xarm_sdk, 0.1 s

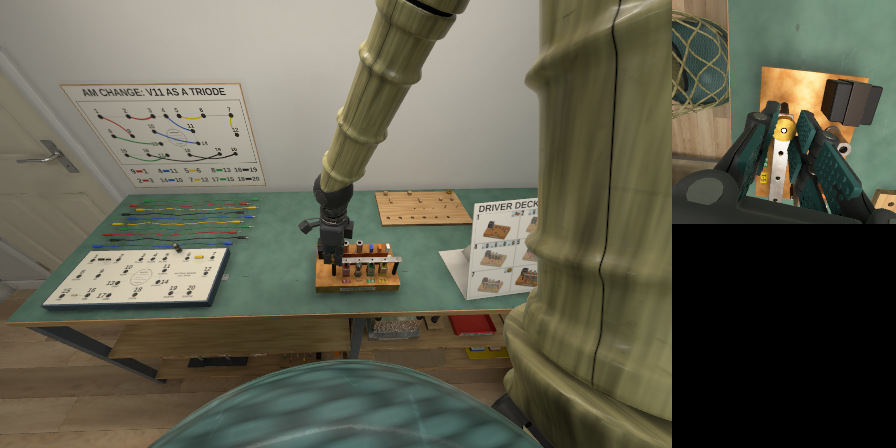R 533 -88 145, 0 0 -100, 94 -35 0, 21. Base. Camera 130 -16 680, 69 -13 -71, -19 -98 0
arm.set_servo_cartesian([533.3, -87.8, 144.5, -179.7, 0.0, 69.8])
arm.set_gripper_position(159)
base.move(0.0, 0.0, 0.0)

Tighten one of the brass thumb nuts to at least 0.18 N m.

arm.set_servo_cartesian([533.5, -87.9, 144.3, -179.7, -0.1, 65.4])
arm.set_gripper_position(2)
base.move(0.2, 0.1, 0.0)
